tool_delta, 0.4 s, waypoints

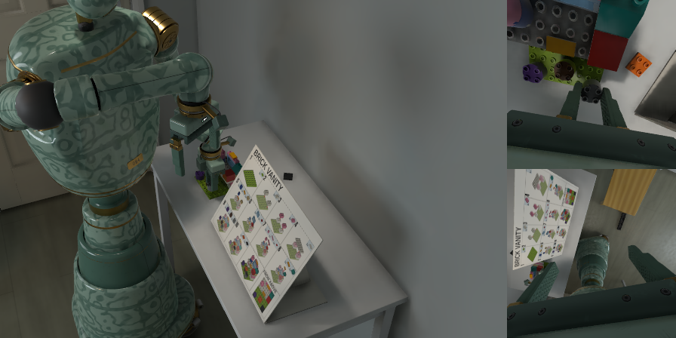R -111 790 1004, 0 100 0, -56 0 -83, 110. L -118 1248 1441, -1 100 0, 47 1 -88, 30. Base. Camera 1302, 1 63 77, 100 -2 0

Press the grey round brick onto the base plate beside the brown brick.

R500500500 L501500503500500500470 B500500500
